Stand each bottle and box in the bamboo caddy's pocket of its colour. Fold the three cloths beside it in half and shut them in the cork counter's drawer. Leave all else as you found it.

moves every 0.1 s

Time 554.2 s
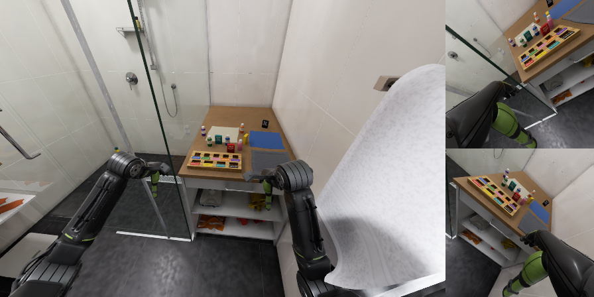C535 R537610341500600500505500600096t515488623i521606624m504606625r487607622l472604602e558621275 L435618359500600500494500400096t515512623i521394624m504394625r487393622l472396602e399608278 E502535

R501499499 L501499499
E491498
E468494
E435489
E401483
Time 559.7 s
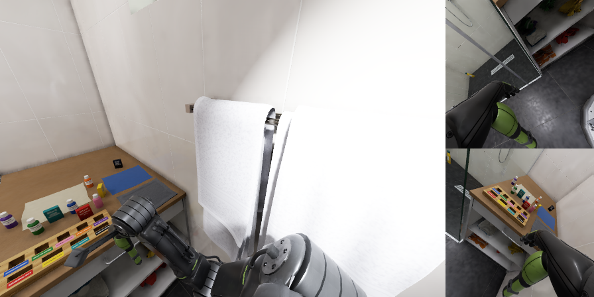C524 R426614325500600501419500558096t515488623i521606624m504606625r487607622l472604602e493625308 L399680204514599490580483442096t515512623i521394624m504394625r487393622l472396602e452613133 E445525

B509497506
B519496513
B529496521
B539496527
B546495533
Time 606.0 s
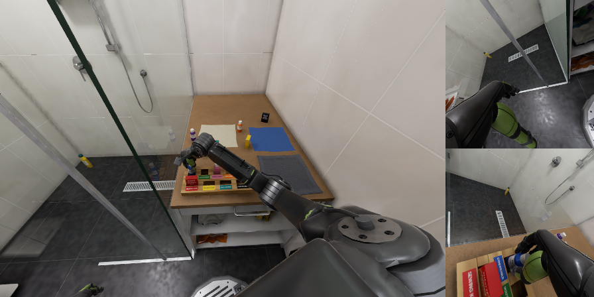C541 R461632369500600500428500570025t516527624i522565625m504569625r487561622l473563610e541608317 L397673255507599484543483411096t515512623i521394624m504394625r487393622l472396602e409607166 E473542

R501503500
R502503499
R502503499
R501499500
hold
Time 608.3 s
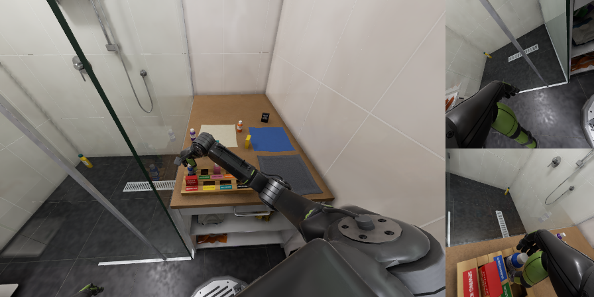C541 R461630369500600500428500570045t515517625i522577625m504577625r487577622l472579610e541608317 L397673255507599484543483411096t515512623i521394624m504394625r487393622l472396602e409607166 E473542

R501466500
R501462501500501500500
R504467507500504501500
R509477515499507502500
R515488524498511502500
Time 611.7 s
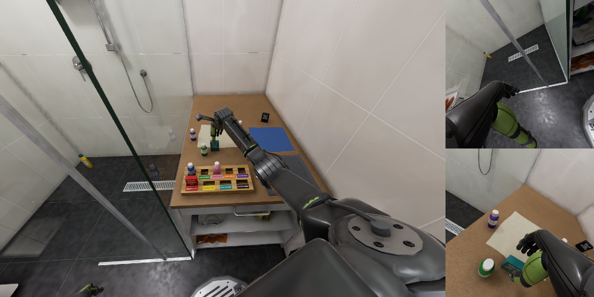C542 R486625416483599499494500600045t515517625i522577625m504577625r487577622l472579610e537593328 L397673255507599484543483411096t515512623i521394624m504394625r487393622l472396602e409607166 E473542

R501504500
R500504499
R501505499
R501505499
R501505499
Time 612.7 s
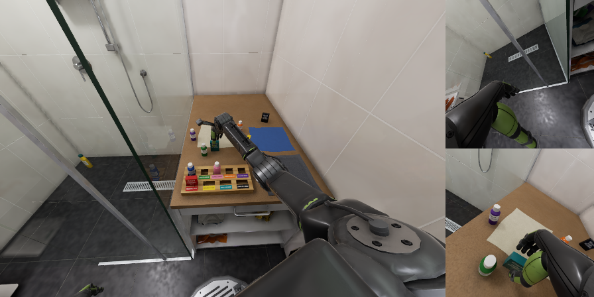C542 R486631416483599499494500600045t515517625i522577625m504577625r487577622l472579610e536594327 L397673255507599484543483411096t515512623i521394624m504394625r487393622l472396602e409607166 E473542

R501504500
R501505500
R500504499
R500504499500501500500
R501504499
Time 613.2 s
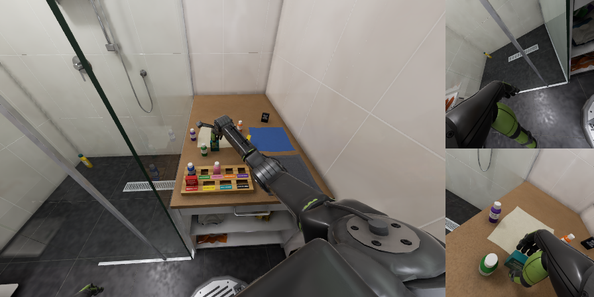C542 R486634416483599499495500600045t515517625i522577625m504577625r487577622l472579610e536595326 L397673255507599484543483411096t515512623i521394624m504394625r487393622l472396602e409607166 E473542

R501503499
hold
hold
Rt500501500i499499500m500498500r500498500
Rt500505500i499495500m500495500r500494500l500497500
Rm500495500
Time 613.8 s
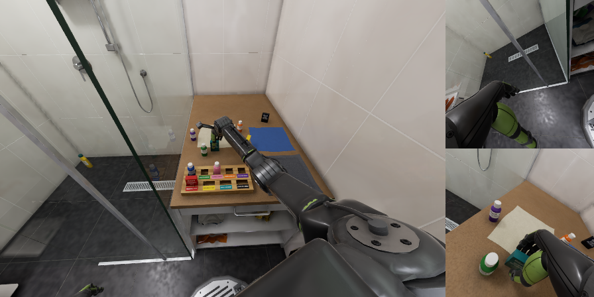C542 R486635416483599499495500600039t515520625i521574625m504574625r487573622l472577610e536595326 L397673255507599484543483411096t515512623i521394624m504394625r487393622l472396602e409607166 E473542

Rt500505500i500495500m500495500r500494500l500497500
Rt500504500i500496500m500495500r500494500l500497500
Rt500504500i500496500m500495500r500494500l500497500
Rt500504500i500496500m500495500r500494500l500496500
Rt499505500i500496500m500495500r500494500l500496500
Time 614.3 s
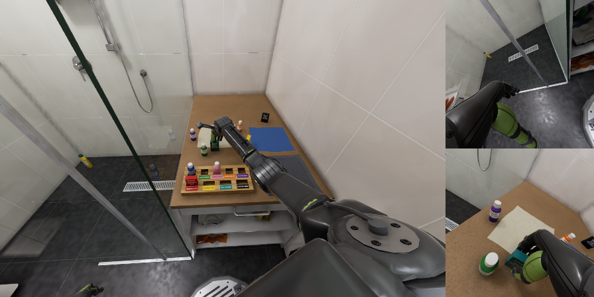C542 R486635416483599499495500600026t516526625i521567625m504566626r487564622l472572610e536595326 L397673255507599484543483411096t515512623i521394624m504394625r487393622l472396602e409607166 E473542

Rt499505500i500496500m500495500r500494500l500496500
Rt500505500i500495500m500495500r500494499l500495500
Rt500505500i500495500m500494500r500494499l500495500
Rt500501500i500495500m500494500r500494500l500494500
Rt500505498i500499499m500499499r500499500l500492500
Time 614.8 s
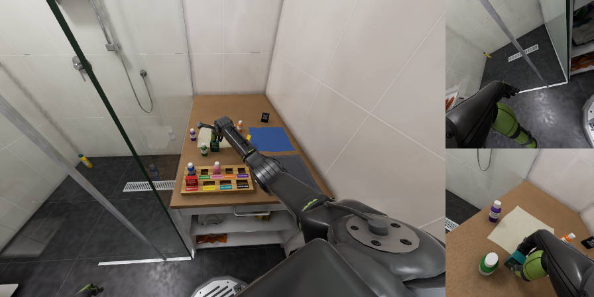C542 R486635416483599499495500600017t515528625i521562626m504559626r487556622l472564610e536595326 L397673255507599484543483411096t515512623i521394624m504394625r487393622l472396602e409607166 E473542

Rt500510497i500498499
Rt501514496i500497499m500500499r500502500
Rt500511497i500495499m500498499r501499500
Ri500494498m500496498r501497499
hold
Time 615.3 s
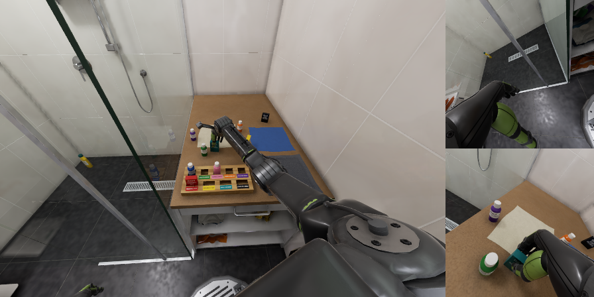C542 R486635416483599499495500600016t516531624i521563625m504561625r488558622l472559610e536595326 L397673255507599484543483411096t515512623i521394624m504394625r487393622l472396602e409607166 E473542

hold
R501497500m500497499
R501489500
R501477499
R501465499
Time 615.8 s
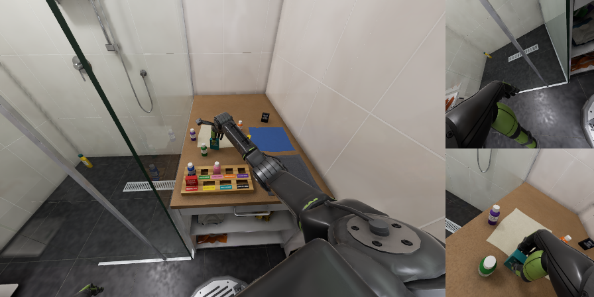C542 R486628416483599499495500600016t516531624i521563625m504561625r488557622l472559610e536594327 L397673255507599484543483411096t515512623i521394624m504394625r487393622l472396602e409607166 E473542

R501458499
R501456498
R502459494e505487508
R505471482500498500500
R509485470500497500500
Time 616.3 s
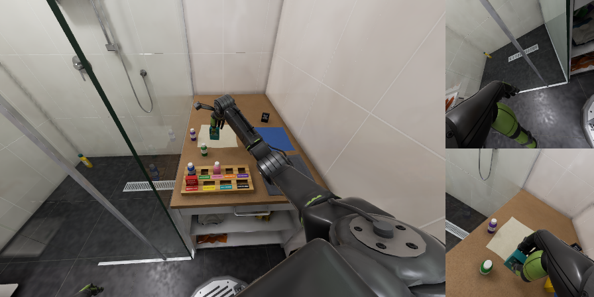C542 R488609410483599499494499600016t516531624i521563625m504561625r488557622l472559610e539590330 L397673255507599484543483411096t515512623i521394624m504394625r487393622l472396602e409607166 E473542

R511494462500497500500
R511498457501497500500
R511500455500496500500
R512500456500496500500
R512500456500497500500
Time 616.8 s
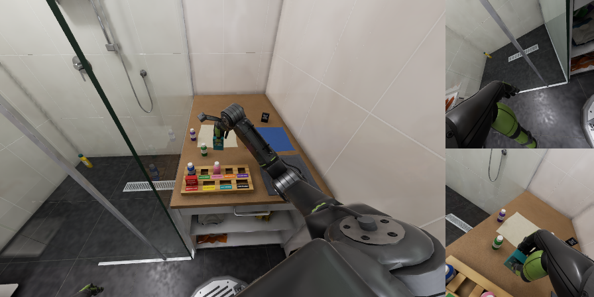C541 R493608388483599500488497599016t516531624i521563625m504561625r488557622l472559610e552602322 L397673255507599484543483411096t515512623i521394624m504394625r487393622l472396602e409607166 E473542

R511500456500497500500t498510498
R511500456500496500500
R512500455500496500500
R512500455500497500500
R511501457500497500500
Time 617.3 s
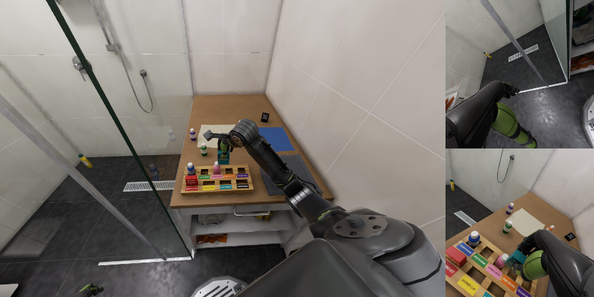C541 R498608364483599501482496598016t515531625i521563625m504560625r488557622l472559610e563610312 L396673255507599484543483411096t515512623i521394624m504394625r487393622l472396602e409607166 E473542

R510507463499497500500
R508515471499497500500
R504528484
R501536496
R501533500
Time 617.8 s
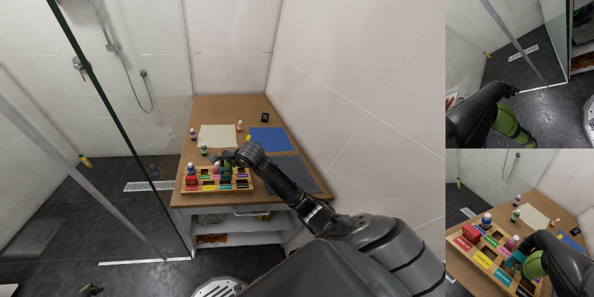C541 R501622354483599500479497598016t515531625i521563625m504560625r488557622l472559610e571616301 L396673255507599485543483411096t515512623i521394624m504394625r487393622l472396602e409607166 E473542

R501523500
R500511500
R500503500
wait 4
R500499501
hold
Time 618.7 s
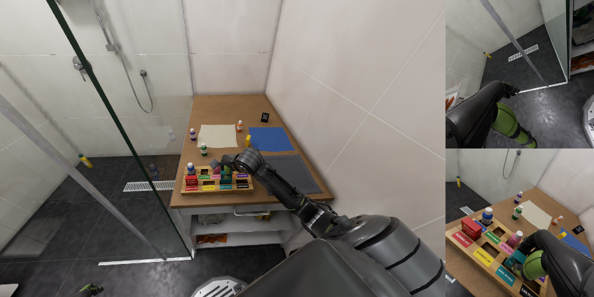C541 R501626354483599500479497598016t515531625i521563625m504560625r488557622l472559610e572617297 L396673255507599485543483411096t515512623i521394624m504394625r487393622l472396602e409607166 E473542

hold
hold
R500500500
R499502500
R499503500
R500503500
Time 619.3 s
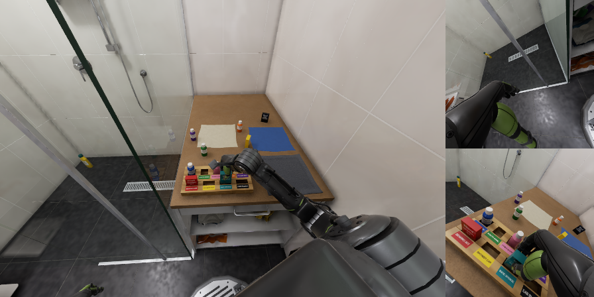C541 R500627354483599500479497598016t515531625i521563625m504560625r488557622l472559610e572617297 L396673255507599485543483411096t515512623i521394624m504394625r487393622l472396602e409607166 E473542

R500503500
R500503500
R501504500
R500499500
hold
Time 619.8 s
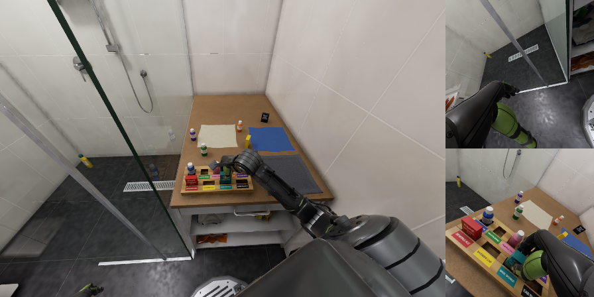C541 R500627354483599500479496598016t515531625i521563625m504560625r488557622l472559610e572617297 L396673255507599485543483411096t515512623i521394624m504394625r487393622l472396602e409607166 E473542

R500500501
hold
hold
hold
Rt500511496i500496499m501498499r500498499
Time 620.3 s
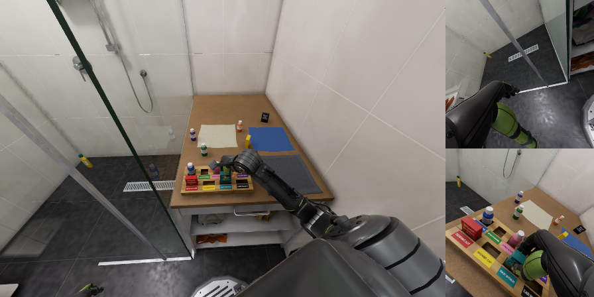C541 R500628354483599500479497598016t515531625i521563625m504560625r488557622l472559610e572618297 L396673255507599485543483411096t515512623i521394624m504394625r487393622l472396602e409607166 E473542

R501499500
R502500499
R502501499
R501502499
R500503499
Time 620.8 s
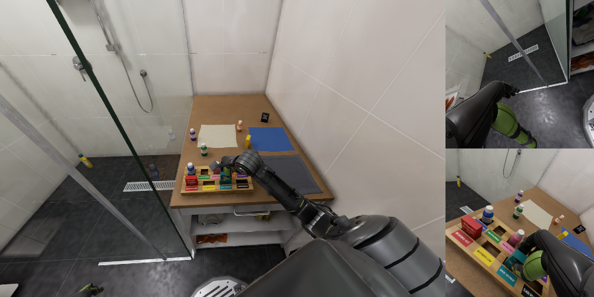C541 R500629354483599500479497598016t515531624i521563625m505561625r487557622l472559610e573618296 L396673255507599485543483411096t515512623i521394624m504394625r487393622l472396602e409607166 E473542

R500504500
R500503500
R500503500
R500503500
R501503500
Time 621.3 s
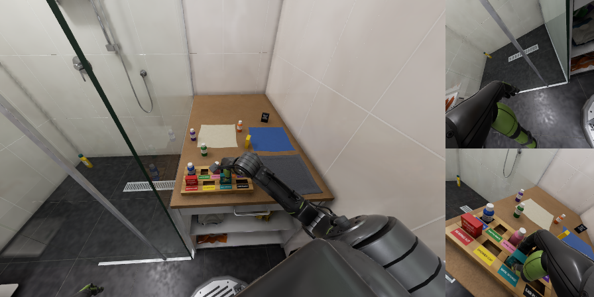C541 R500631354483599500479497598016t515531624i521563625m505561625r487557622l472559610e573618295 L396673255507599485543483411096t515512623i521394624m504394625r487393622l472396602e409607166 E473542

R501503500
R500503500
R500504500
R500504499
R501503499
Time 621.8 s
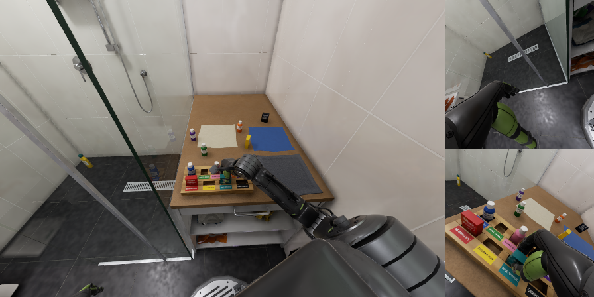C541 R500633354483599500479497598016t515531624i521563625m505561625r487557622l472559610e573619294 L396673255507599485543483411096t515512623i521394624m504394625r487393622l472396602e409607166 E473542

R501503500
hold
R500499500
hold
hold
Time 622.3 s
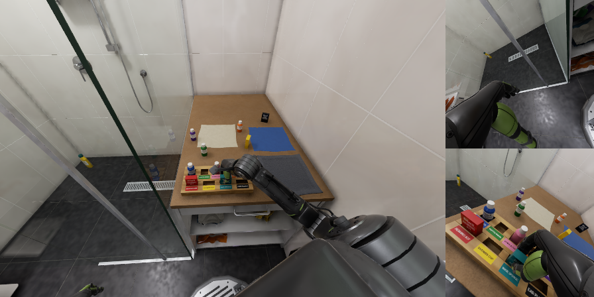C541 R500633354483599500479497598016t515531624i521563625m505561625r487557622l472559610e573619293 L396673255507599485543483411096t515512623i521394624m504394625r487393622l472396602e409607166 E473542

hold
Rt499509498i500494499m500498500
hold
Ri500495499
Rt500504499i500498499m500499499r500499500
Rt500500499i500501500m500501500r500501500
Rt500498500i500503500m500503500r500503500l500503500
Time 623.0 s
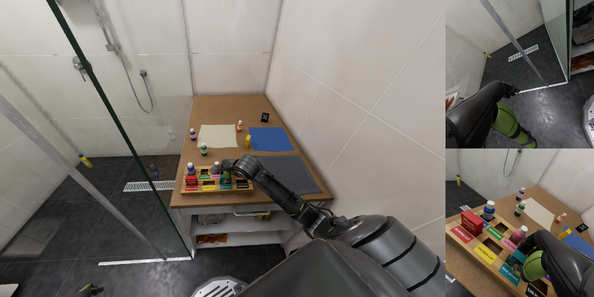C541 R500633354483599500479497598018t515530624i521564625m505562626r487558622l472559610e573619293 L396673255507599485543483411096t515512623i521394624m504394625r487393622l472396602e409607166 E473542

Rt500496500i500505500m500505500r500504500l500505500
R501500500t500492500i500509500m500509500r500512500l499513500
Ri500505500r500512500l500509500
Rt500496500l501509499
hold
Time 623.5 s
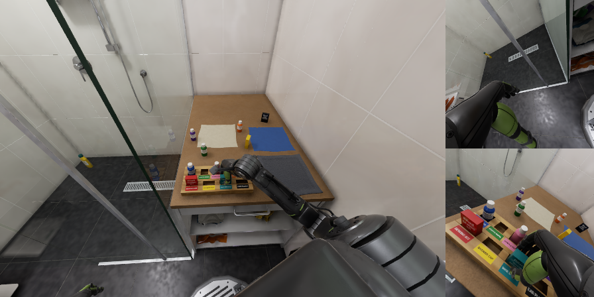C541 R500633354483599500479497598034t515522624i521571625m505571626r487572622l472572609e573619293 L396673255507599485543483411096t515512623i521394624m504394625r487393622l472396602e409607166 E473542

hold
Rl500501500
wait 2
R500490500
R500479500
R500468500
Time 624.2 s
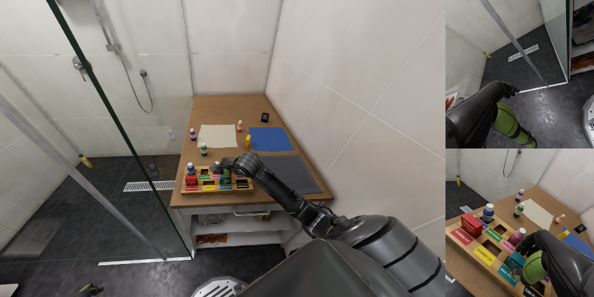C541 R500629354483599500479496598034t515522624i521571625m505571626r487572622l472574609e573618295 L396673255507599485543483411096t515512623i521394624m504394625r487393622l472396602e409607166 E473542

R499462501
R496466506501499499500
R492474513501497498500
R487485524500495498500
R482494532500494497500
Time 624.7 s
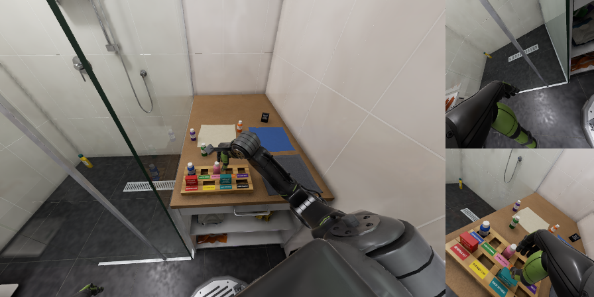C541 R497614360485599500475496597034t515522624i521571625m505571626r487572622l472574609e565613308 L396673255507599485543483411096t515512623i521394624m504394625r487393622l472396602e409607166 E473542

R480499535501493496500
R480499536501493497500
R480499536501493497500
R480499536501493497500m499500500
R480499536502493497500
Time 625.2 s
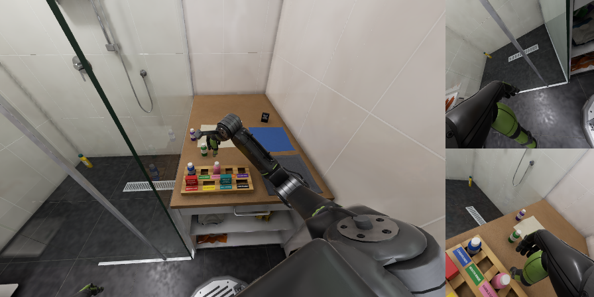C541 R486613380493600499462498592034t515522624i521571625m504571626r487572622l472574609e553605319 L396673255507599484543483411096t515512623i521394624m504394625r487393622l472396602e409607166 E473542

R480499536502493497500
R480499535501493497500
R480500535501493497500
R482506533502495497500
R484511529502496498500
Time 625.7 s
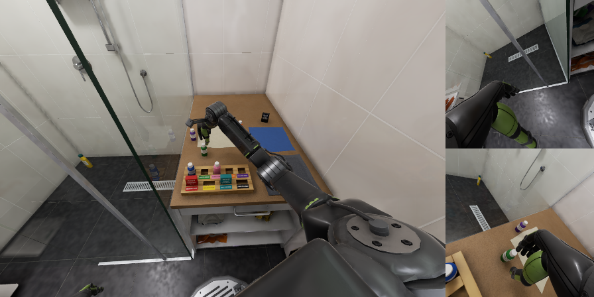C542 R476614399499600499451500587034t515522624i521571625m504571626r487572622l472574609e539593328 L397673255507599484543483411096t515512623i521394624m504394625r487393622l472396602e409607166 E473542

R489514521
R494513513
R498508506
hold
hold
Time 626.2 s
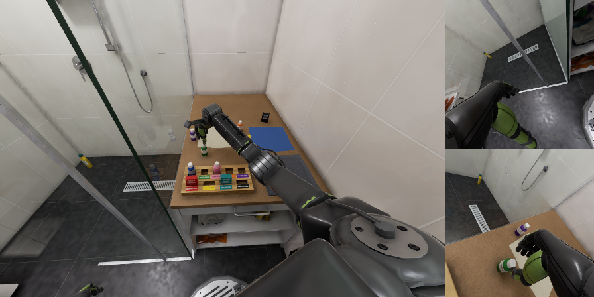C542 R472620406500600500449500586034t515522624i521571625m504571626r487572622l472574609e533590329 L397673255507599485543483411096t515512623i521394624m504394625r487393622l472396602e409607166 E473542

hold
hold
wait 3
R501501499t500493500i500507500m500508500r500507500l500507500
R501503499
R501505499i500506500
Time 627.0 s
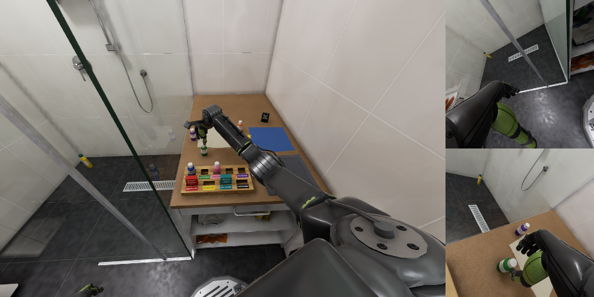C542 R472620406500600500449500586045t515517624i521577626m504577626r487577622l472580609e533590329 L397673255507599484543483411096t515512623i521394624m504394625r487393622l472396602e409607166 E473542

R501505499
R501504499
R501504499
R501504499
R501504500
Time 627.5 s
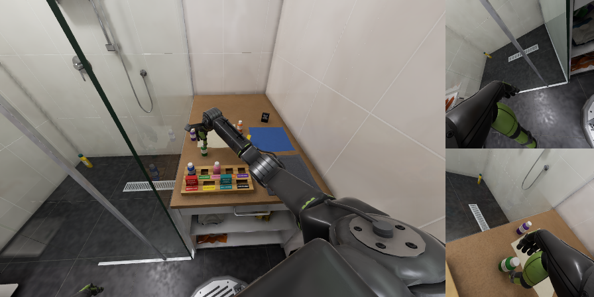C542 R472624406500600500449500586049t515515624i521579626m504579626r487579622l472581609e533592328 L397673255507599484543483411096t515512623i521394624m504394625r487393622l472396602e409607166 E473542

R501505500
R501505499
R501505499
R501504499
R501504499
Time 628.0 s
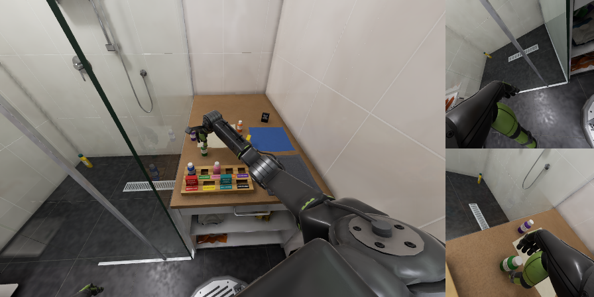C542 R472627406500600500449500586049t515515624i521579626m504579626r487579622l472581609e533593328 L397673255507599484543483411096t515512623i521394624m504394625r487393622l472396602e409607166 E473542

R501505499
R501505499
R501504499
R501504500
R501505500
